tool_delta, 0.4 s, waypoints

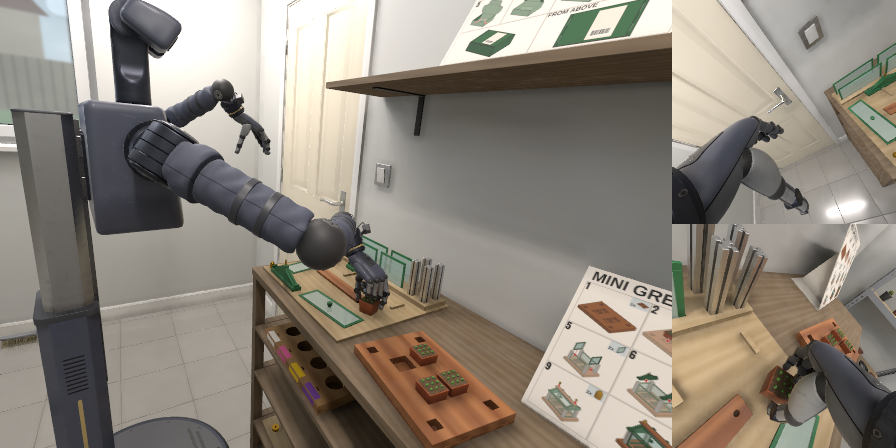R 130 441 847, -1 100 0, 81 1 -59, 37, tips 15 11 124, 15 82 125, 6 44 74, -10 40 66, -21 39 59. L -297 96 1269, 0 100 0, -79 0 -61, 96, tips 15 12 123, 21 -106 124, 4 -106 125, -13 -107 122, -28 -104 102. Base. Camera 484, 2 26 96, 100 -8 0

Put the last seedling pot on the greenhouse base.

R500500500500500500491t500507500i500492500m500500500r500500499l499500499 L500500500 B500500500
